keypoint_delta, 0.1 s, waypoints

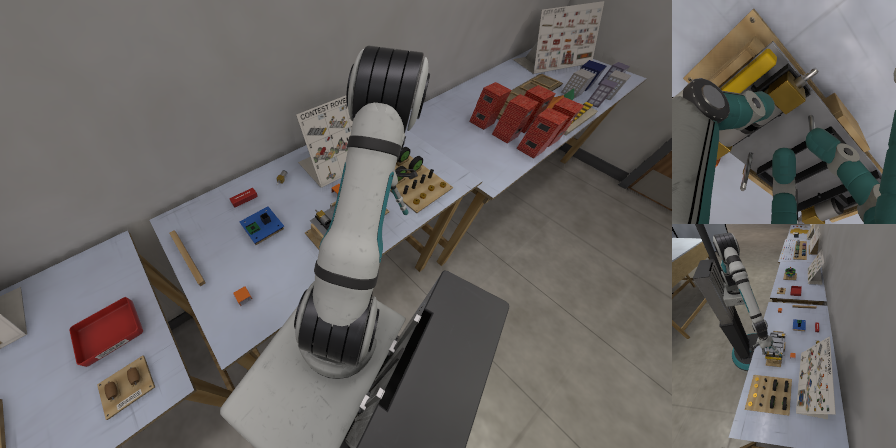R 144 759 662, -3 100 3, -83 0 -56, 33, tips 0 -25 146, 107 -35 134, 15 20 146, -14 20 146, -105 -34 136. Base. Camera 1735, 0 81 59, 100 0 0

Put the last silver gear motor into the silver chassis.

R500497501504499502497499497t500499500i504499497m500500500r500500500l494498495
